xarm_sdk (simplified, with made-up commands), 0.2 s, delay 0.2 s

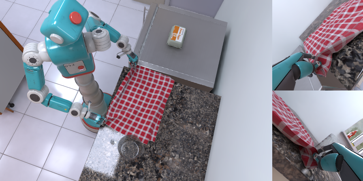R 313 61 941, 31 45 -84, 51 67 54, 0, tips 15 38 76, 13 43 83, 4 21 78, -9 28 80, -18 30 72. L 23 304 944, 16 -14 -98, -69 -73 -1, 0, tips 15 -43 77, 16 -51 83, 4 -22 79, -8 -35 80, -18 -36 72. Camera 614 129 2122, -34 12 -93, 27 96 3
right.set_servo_cartesian([313.0, 61.2, 941.0, 147.2, -1.2, 143.3])
right.set_gripper_position(0)
right.move_thumb(15.2, 38.2, 76.1)
right.move_index(13.2, 43.2, 83.1)
right.move_middle(4.1, 21.1, 77.9)
right.move_ring(-8.5, 28.5, 80.3)
right.move_little(-17.6, 30.3, 72.5)
left.set_servo_cartesian([22.5, 303.6, 944.3, -179.2, -12.4, -43.5])
left.set_gripper_position(0)
left.move_thumb(14.6, -43.0, 77.5)
left.move_index(15.6, -50.5, 82.5)
left.move_middle(3.7, -22.5, 79.0)
left.move_ring(-8.0, -34.9, 80.0)
left.move_little(-18.1, -36.1, 72.2)

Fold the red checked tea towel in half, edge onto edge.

right.set_servo_cartesian([311.2, 57.2, 938.5, 147.2, -1.1, 142.9])
right.move_thumb(15.3, 56.0, 61.1)
right.move_index(13.2, 20.2, 71.9)
right.move_middle(4.2, 19.8, 76.4)
right.move_ring(-8.5, 28.9, 80.3)
right.move_little(-18.0, 30.8, 72.5)
left.set_servo_cartesian([20.4, 299.2, 942.0, -180.4, -13.8, -43.2])
left.move_thumb(16.5, -65.5, 55.8)
left.move_index(13.6, -30.8, 76.7)
left.move_middle(4.3, -17.9, 75.7)
left.move_ring(-8.4, -35.5, 80.0)
left.move_little(-18.4, -36.7, 72.3)
